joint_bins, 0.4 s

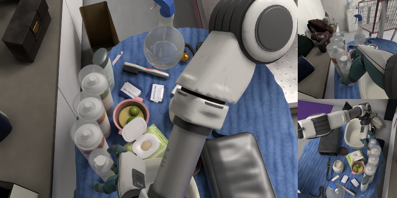R joints 57 98 48 33 -90 102 -162, 641 -706 146, -29 -58 -76, -88 47 -2, 44, tips 15 6 124, 14 87 126, 6 44 74, -10 40 66. Camera 799 -630 880, -38 5 -92, 14 99 0

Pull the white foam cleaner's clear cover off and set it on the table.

140 112 129 163 130 123 155 117 128 128 128 128 128 128 128 128 128 128 128 128
